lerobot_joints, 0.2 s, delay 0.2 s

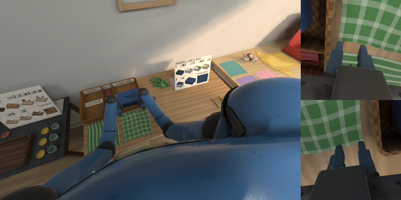R joints -12 13 83 3 -95 -73, 512 -111 841, 1 5 -100, 100 -8 1, 28. L joints -15 17 79 0 -95 -75, 523 101 841, 0 0 -100, -100 -1 0, 30. Torso joints 746. Base. Camera 95 -24 1656, 49 -18 -85, -35 -94 0
{"right_j1.pos": -12.3, "right_j2.pos": 13.3, "right_j3.pos": 83.2, "right_j4.pos": 2.7, "right_j5.pos": -95.3, "right_j6.pos": -72.8, "right_grip.pos": 30, "left_j1.pos": -14.6, "left_j2.pos": 16.6, "left_j3.pos": 78.6, "left_j4.pos": 0.0, "left_j5.pos": -95.5, "left_j6.pos": -75.1, "left_grip.pos": 32, "t1.pos": 745.6, "forward.pos": 0.0, "left.pos": 0.0, "turn_left.pos": 0.0}

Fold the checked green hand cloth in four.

{"right_j1.pos": -13.6, "right_j2.pos": 14.8, "right_j3.pos": 79.6, "right_j4.pos": -0.1, "right_j5.pos": -94.5, "right_j6.pos": -72.8, "right_grip.pos": 30, "left_j1.pos": -15.1, "left_j2.pos": 16.3, "left_j3.pos": 77.5, "left_j4.pos": 0.0, "left_j5.pos": -94.1, "left_j6.pos": -78.1, "left_grip.pos": 32, "t1.pos": 745.6, "forward.pos": 0.2, "left.pos": -0.1, "turn_left.pos": 0.0}
